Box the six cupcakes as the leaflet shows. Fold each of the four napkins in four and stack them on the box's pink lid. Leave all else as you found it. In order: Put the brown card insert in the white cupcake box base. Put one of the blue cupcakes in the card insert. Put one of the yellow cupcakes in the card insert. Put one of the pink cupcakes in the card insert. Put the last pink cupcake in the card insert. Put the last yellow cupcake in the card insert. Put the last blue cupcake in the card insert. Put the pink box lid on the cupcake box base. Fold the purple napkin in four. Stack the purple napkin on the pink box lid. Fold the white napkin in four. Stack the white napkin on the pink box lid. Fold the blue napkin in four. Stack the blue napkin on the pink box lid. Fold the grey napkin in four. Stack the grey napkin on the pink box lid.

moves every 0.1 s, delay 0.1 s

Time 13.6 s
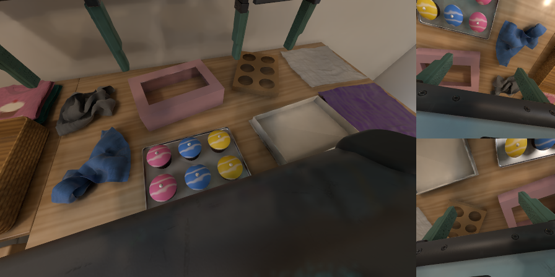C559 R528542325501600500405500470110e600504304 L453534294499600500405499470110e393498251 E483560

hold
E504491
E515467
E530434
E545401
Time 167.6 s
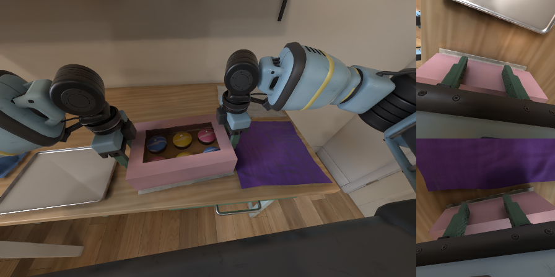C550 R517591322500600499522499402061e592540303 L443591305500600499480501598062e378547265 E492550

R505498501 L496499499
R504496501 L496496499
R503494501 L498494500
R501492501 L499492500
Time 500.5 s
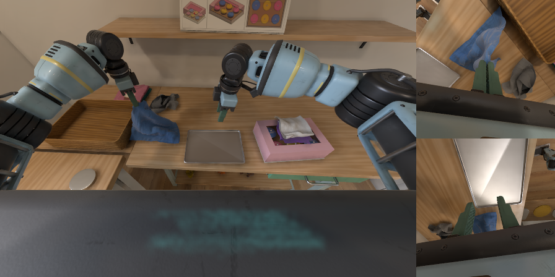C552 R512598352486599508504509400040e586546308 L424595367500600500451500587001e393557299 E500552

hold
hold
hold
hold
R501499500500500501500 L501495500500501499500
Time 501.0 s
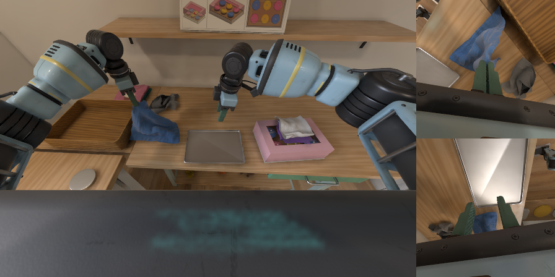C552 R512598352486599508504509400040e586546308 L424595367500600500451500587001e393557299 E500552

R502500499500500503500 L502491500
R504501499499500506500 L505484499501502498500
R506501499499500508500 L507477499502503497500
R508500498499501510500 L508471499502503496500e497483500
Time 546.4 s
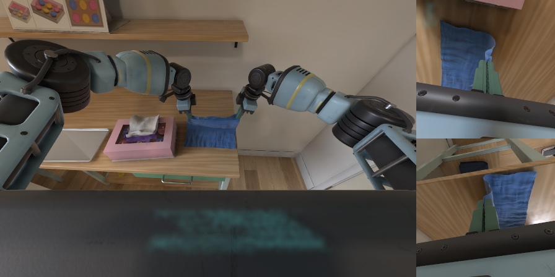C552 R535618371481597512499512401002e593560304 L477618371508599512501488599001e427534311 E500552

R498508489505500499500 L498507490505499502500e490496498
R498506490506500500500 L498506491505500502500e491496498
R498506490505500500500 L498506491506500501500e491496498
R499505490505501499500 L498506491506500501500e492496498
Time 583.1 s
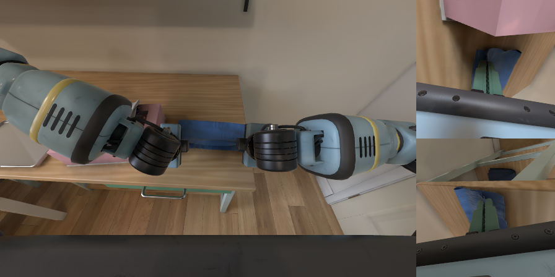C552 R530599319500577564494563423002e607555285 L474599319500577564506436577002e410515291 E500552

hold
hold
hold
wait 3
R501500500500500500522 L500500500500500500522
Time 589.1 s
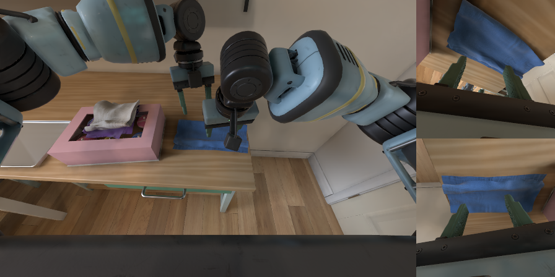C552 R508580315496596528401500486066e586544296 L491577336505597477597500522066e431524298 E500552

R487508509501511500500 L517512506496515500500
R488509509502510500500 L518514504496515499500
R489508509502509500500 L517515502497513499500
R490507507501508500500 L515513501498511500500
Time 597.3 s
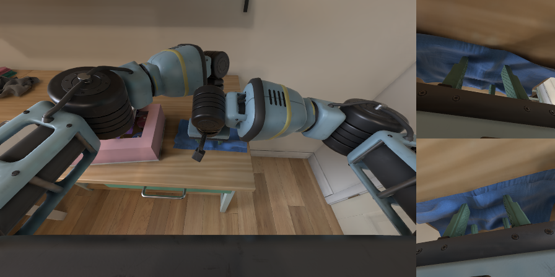C552 R501601323503595532400500508061e576555298 L502601338498595470600500493060e452540299 E500552

hold
hold
L499503501
R500503500
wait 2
R500504500499500501490 L499503501500500500492
R500504500499500501490
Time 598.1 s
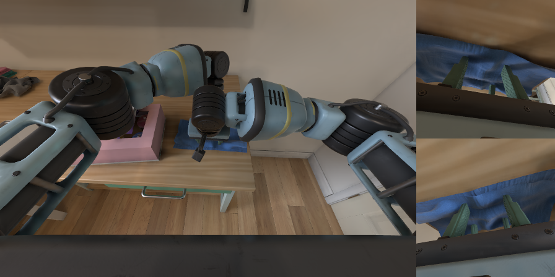C552 R501601323502595532400500508061e576555298 L502601338498595469600500493060e452540299 E500552

R500504500499500500495
R499503500500500500504 L500503500
R500503500500500501494 L501504500500500499496
hold
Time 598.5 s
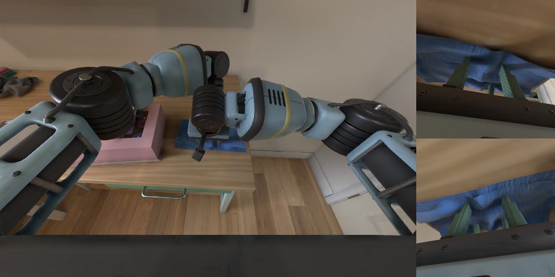C552 R501601323503595532400500508055e576555298 L502601338497595470600501493049e452540299 E500552

R500504500 L501503500
hold
R500503500499500500495 L500503500500500499493
hold
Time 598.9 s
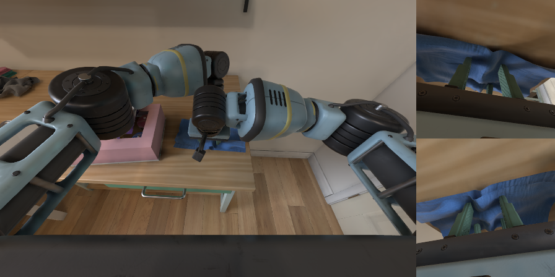C552 R501601323503595532400500508043e576555298 L502601338498595470600500493042e452540299 E500552

R499503501
hold
R499503500500500501493 L500503501499500500495
hold
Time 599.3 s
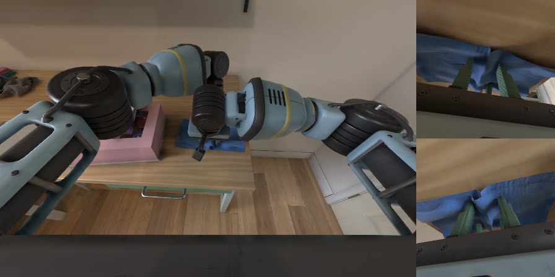C552 R501601323503595531400500508037e576555298 L502601338498595470600500493037e452540299 E500552

L501504500
R500504500500500500503
R500504500500500500496 L500503500500500499494
hold
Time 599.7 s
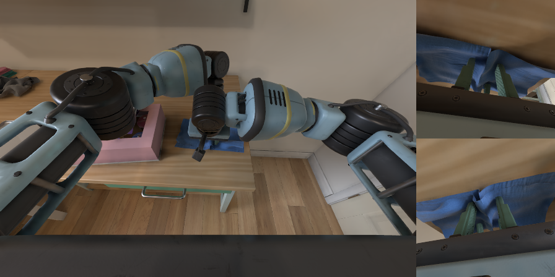C552 R501601323503595532400500508036e576555298 L502601338497595469600500493031e452541299 E500552

R500503500
hold
R499503500499499501493 L501503500500500500494
hold
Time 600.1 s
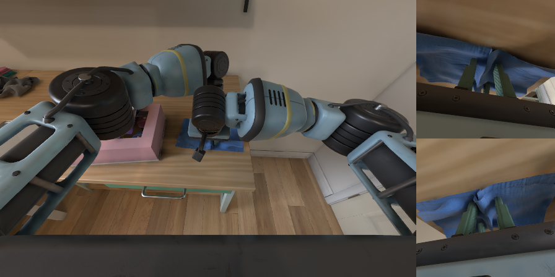C552 R501601323503595532400500508026e576555298 L502601338498595469600500493026e452540299 E500552

hold
hold
R500504500500500500495 L500503500500501499495
hold
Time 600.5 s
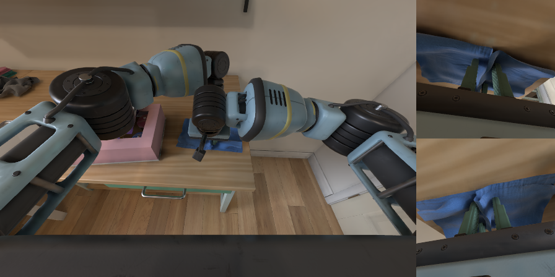C552 R501601323502595532400500507021e576555298 L502601338498595470600500493021e452540299 E500552

R500503500
hold
R500503500499500500494 L500503500500500500493
hold
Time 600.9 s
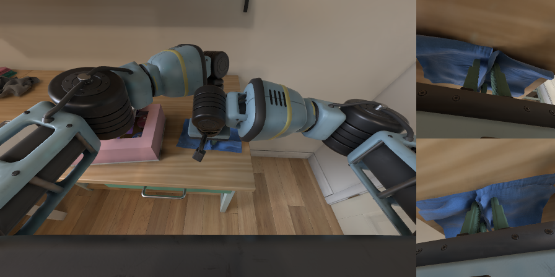C552 R501601323502595532400500507015e576555298 L502601338498595470600500493014e452540299 E500552

R500504500
hold
R500503500500500500495 L500503501500500500496
hold
L500504500
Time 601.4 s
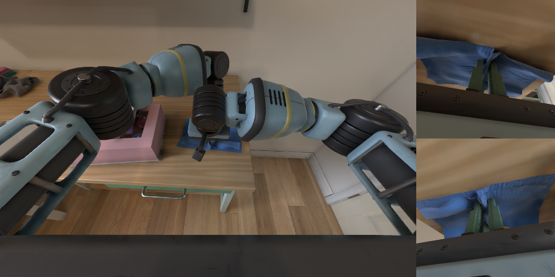C552 R501601323502595532400500507011e576555298 L502601338498595470600500493010e452540299 E500552

R501504500
R501504500499500500496 L500503500499500500496
hold
R500503501500500500504 L499503501500500500504
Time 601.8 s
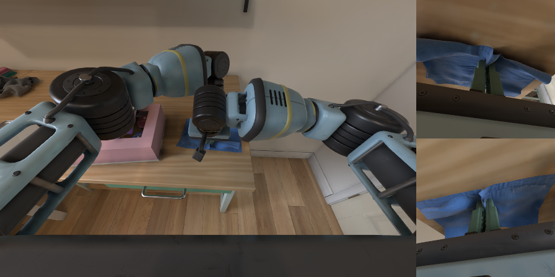C552 R501601323502595532400499508004e576555298 L502601338498595469600500493005e452541299 E500552

hold
R500504500500500500495 L499504501500500500495
hold
L499503500
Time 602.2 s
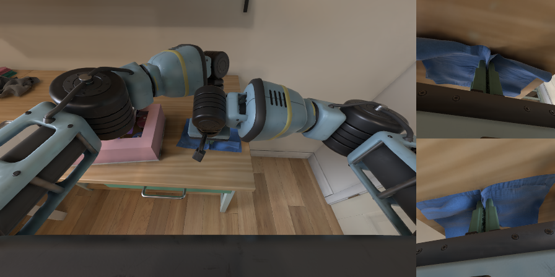C552 R501601323502595532400499508003e576555298 L502601338498595469600500492002e452541299 E500552

hold
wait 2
R500502500 L499501501
R500499500 L499499501
R500495500 L500495500
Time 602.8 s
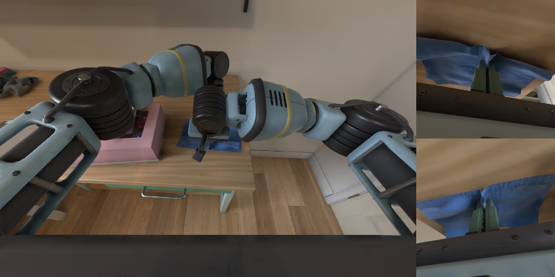C552 R501601323502595532400499508003e576555297 L502601338498595469600500492002e452540298 E500552

R500490500 L500490500
R500488500 L500487500
R500487500 L500487500
R500487500 L500488500
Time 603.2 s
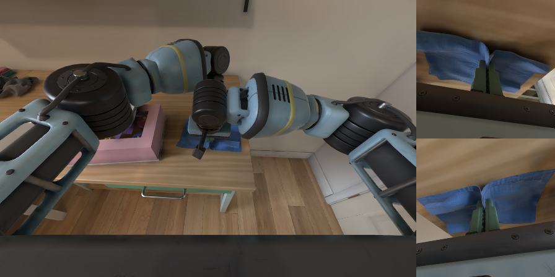C552 R501597323502595532400499508003e576553298 L502597338498595470600500493002e452538298 E500552

R500488500 L500488500
R500489500 L500488500
R500489500 L500489500
R499491500 L500492500
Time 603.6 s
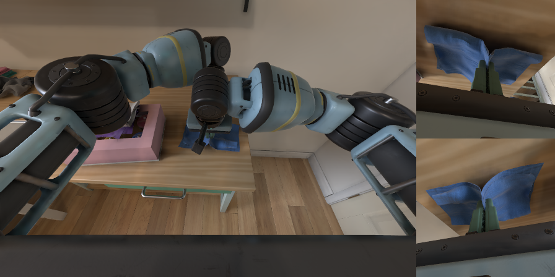C552 R501592323502595532400499508003e576550298 L502591338498595470600500493002e451536298 E500552

R499495500 L500494500
R500498500
hold
hold
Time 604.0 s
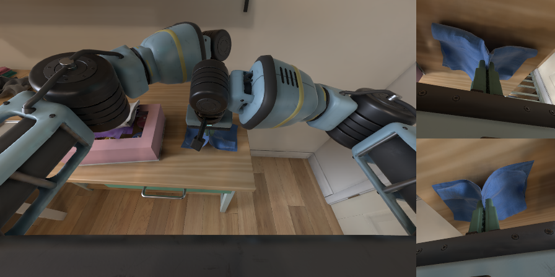C552 R501590323502595532400499508003e576549298 L502589338498595469600500493002e451535298 E500552

hold
R500498500 L500498500
R500495500 L500495500500499500500
R500491500499499500500 L499491500
R500487500e500489501 L499487499
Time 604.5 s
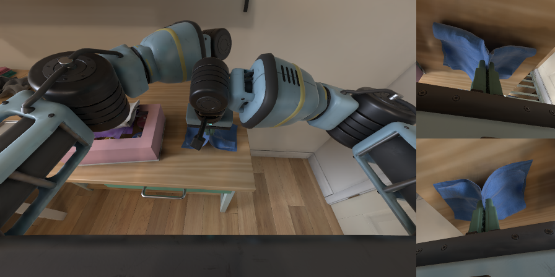C552 R501588323502595532400499507003e576548298 L502588338498595469600500493002e451534298 E500552

R500483500500499500500e500481501 L499484499500499500500
R500481499500498500500e502476500 L499482499
R500480499e499480500 L498480500499499500500
R500480500499498500500e498487500 L498481500499498500500
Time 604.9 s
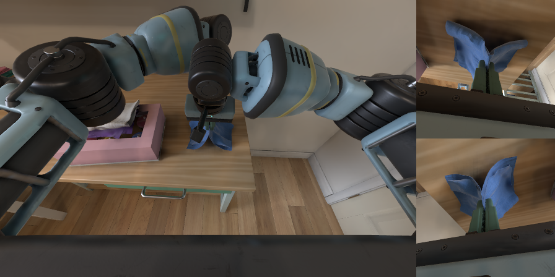C552 R501580323501595531400500505003e576540298 L502580338498595470600500495002e451530298 E500552

R500482501499495499500e502489499 L497483500500495500500
R501482501500491500500e502491499 L496483500500491500500
R501483501500488500500e507492498 L496484500500489500500
R501484500500487500500e507492498 L496485500500488500500
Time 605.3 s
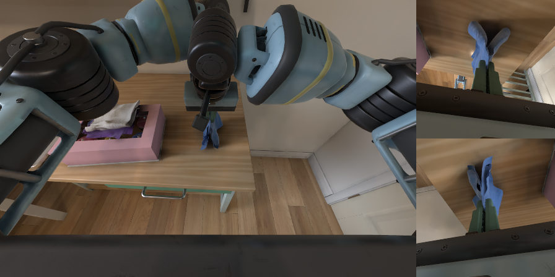C552 R501572323499595530400500495003e577536298 L500573338502595469600500505002e448526297 E500552

R501482502501487500500e507491498 L495484500500488500500
R501485502500487500500e505495499 L494487500499488500500e489491499
R501483503500487500500 L495484500500488500500
R502484503500487500500 L495485500500488500500
